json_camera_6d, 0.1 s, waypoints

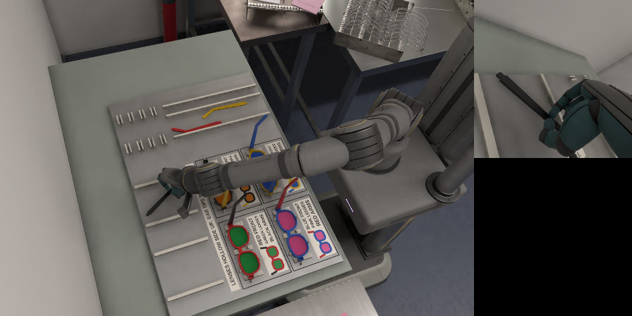R -168 84 1170, -13 49 86, -77 -60 23, 0, tips 15 30 90, 16 46 92, 6 38 53. Base. Camera 1088, 9 -52 -85
{"arm": {"position": [-0.168, 0.084, 1.170], "rotation": [-0.628, 0.634, -0.451, -0.768, -0.599, 0.227], "gripper": 0.000, "thumb": [0.015, 0.030, 0.090], "index": [0.016, 0.046, 0.092], "middle": [0.006, 0.038, 0.053]}, "base": [0.000, 0.000, 0.000]}

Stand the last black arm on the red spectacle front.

{"arm": {"position": [-0.168, 0.082, 1.168], "rotation": [-0.622, 0.644, -0.446, -0.773, -0.596, 0.219], "gripper": 0.000, "thumb": [0.015, 0.036, 0.088], "index": [0.016, 0.041, 0.089], "middle": [0.006, 0.037, 0.055]}, "base": [0.000, 0.000, 0.000]}
